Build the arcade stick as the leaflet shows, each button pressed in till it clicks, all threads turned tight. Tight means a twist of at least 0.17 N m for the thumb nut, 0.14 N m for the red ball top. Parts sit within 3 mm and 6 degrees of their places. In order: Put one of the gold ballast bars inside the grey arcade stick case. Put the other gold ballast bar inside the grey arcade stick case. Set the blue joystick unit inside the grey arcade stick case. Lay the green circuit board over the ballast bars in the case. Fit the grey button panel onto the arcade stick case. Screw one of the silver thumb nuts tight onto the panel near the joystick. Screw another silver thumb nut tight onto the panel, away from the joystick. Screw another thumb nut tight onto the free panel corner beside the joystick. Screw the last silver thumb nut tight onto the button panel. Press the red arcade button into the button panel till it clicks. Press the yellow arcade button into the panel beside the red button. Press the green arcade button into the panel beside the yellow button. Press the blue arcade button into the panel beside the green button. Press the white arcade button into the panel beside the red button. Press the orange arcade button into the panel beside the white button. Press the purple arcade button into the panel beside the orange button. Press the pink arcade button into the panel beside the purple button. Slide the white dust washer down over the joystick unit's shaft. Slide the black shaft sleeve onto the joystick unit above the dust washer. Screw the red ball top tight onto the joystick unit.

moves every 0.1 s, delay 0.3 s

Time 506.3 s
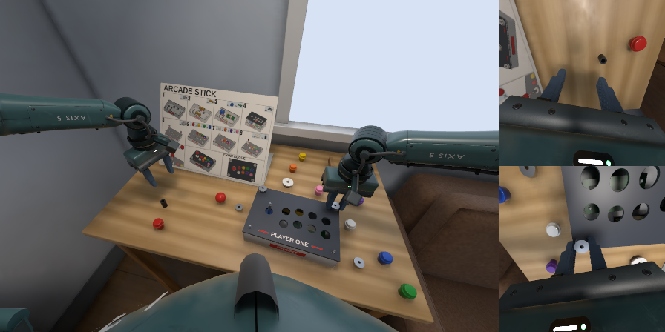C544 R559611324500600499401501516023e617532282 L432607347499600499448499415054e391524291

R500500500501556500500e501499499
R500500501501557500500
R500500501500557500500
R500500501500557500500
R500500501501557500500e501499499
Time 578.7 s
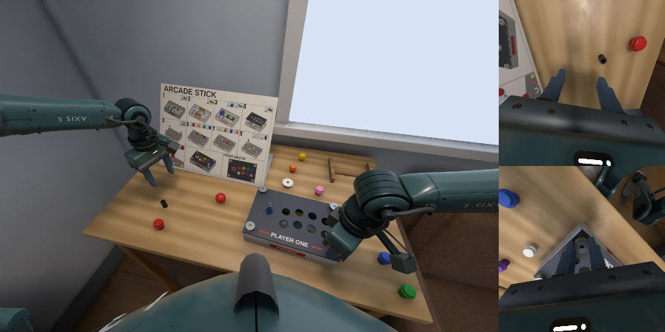C544 R549612293499600500424499435022e621535277 L432607347499600499448499415054e391525291

R500500500499558500500e500502499
R499500500499558500500
R499500500500558500500 L500500500
R499500500500558500500
R499500500500558500500
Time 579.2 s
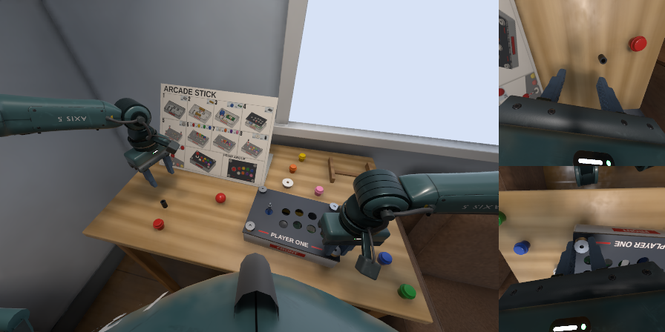C544 R549612293500600500400500501022e621537277 L432608347499600499448499415054e391524291

R499500500500558500500e502502499
R499500501500555500500
R499500501500543500500
R499500501500528500500
R499500501500521500500
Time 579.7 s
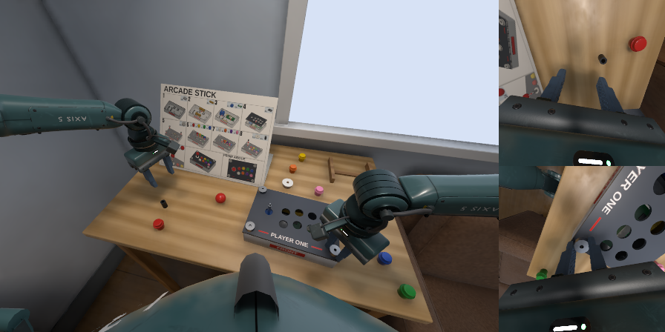C544 R549612293500600499449500586022e621540276 L432608347499600499448499415054e391525291

R499500501500520500500
R499500501500520500500
R499500501500522500500
R500500501500534500500
R500500501500548500500e499502500
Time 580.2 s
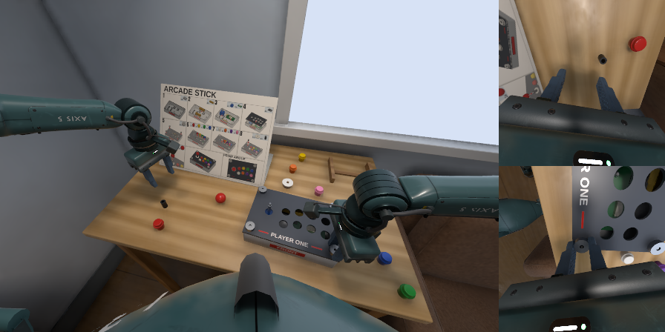C544 R549612293500600499502501600022e621541276 L432607347499600499448499415054e391524292

R500500501500556500500
R500500501500557500500
R500500501500558500500
R500500501500556500500e500503499
R501500501500543500500
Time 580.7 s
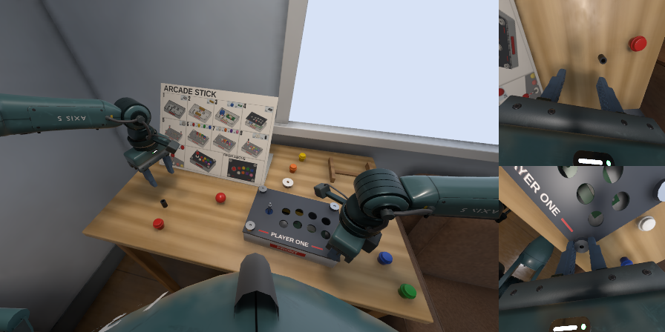C544 R549612293500600499572501569022e622542275 L432607347499600499448499415054e391524291

R501500501500529500500
R501500501500522499500
R501500501500520499500
R501500501500519500500
R501500501500521500500
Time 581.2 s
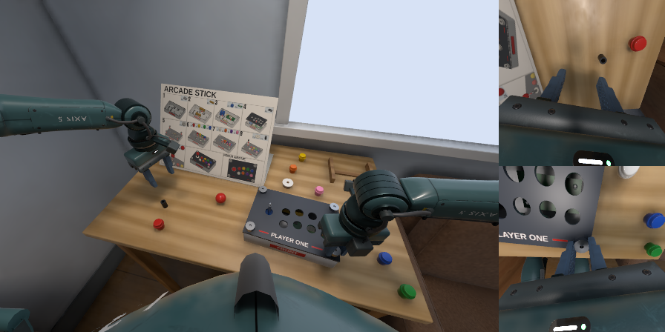C544 R549612293500600499600500500022e622545275 L432608347499600499448499415054e391525291

R501500501500534499500
R501500501500548499500e501501500
R502500501500557499500
R502500501500554499500
R502500500500535499500
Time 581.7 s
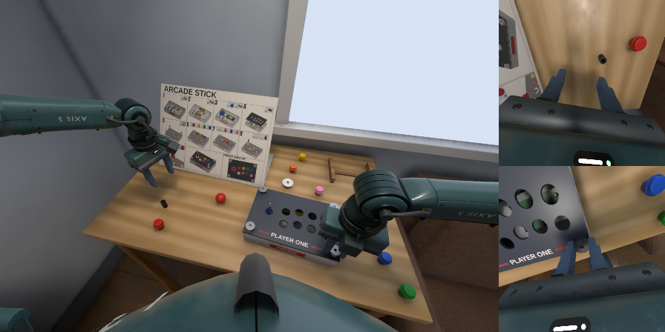C544 R549612293500600499589500453022e622546274 L432608347499600499448499415054e391525291

R502500500500514499500
hold
hold
R500500500500500500500
hold
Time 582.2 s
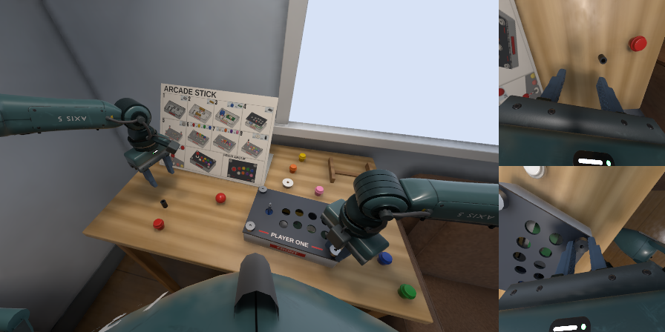C544 R549612293499600499545500411022e622548274 L432607347499600499448499415054e391524291

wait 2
R501500500500476499512
R502500501500453499500
R501500501500442500500
R500500500500441500500e500492502
R499500500500440500500
R499500501500441500500
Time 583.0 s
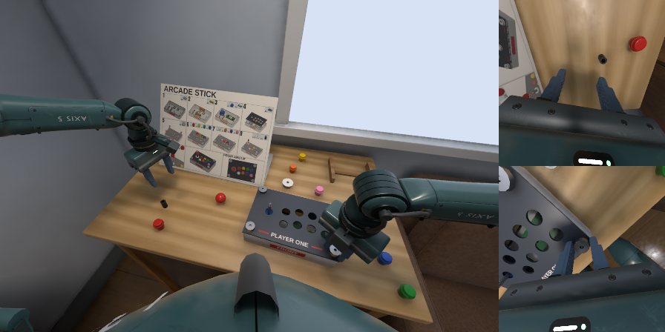C544 R550612293500600500571499429032e622547274 L432607347499600499448499415054e391524291

R499500500500441500500
R500500500500440500500
R499500500500440500500e500493502
R499500500500441500500
R499500500500440500500
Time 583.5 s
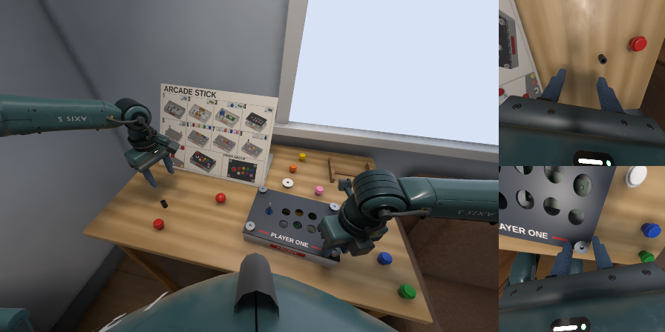C544 R549612293500600500596500527034e622545275 L432608347499600499448499415054e391525291

R500500500500440500500
R500500500499440500500e501495501
R500500500499441500500
R500500500500441500500e498494502
R500499499500441500500
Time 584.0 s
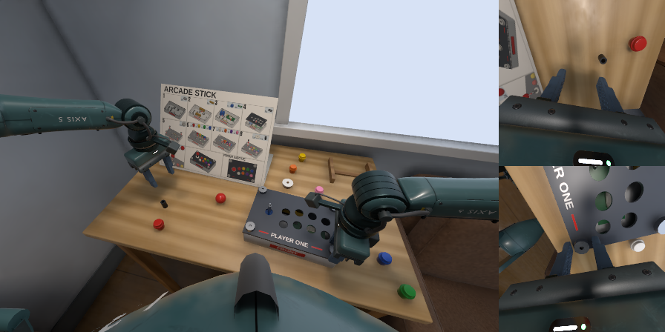C544 R549612293500600500533500594034e621543276 L432608347499600499448499415054e391525291

R500500499500440500500
R499500499500439500500e499495502
R500500500500440500500
R500500500500441500500
R501500500500440500500e500495501
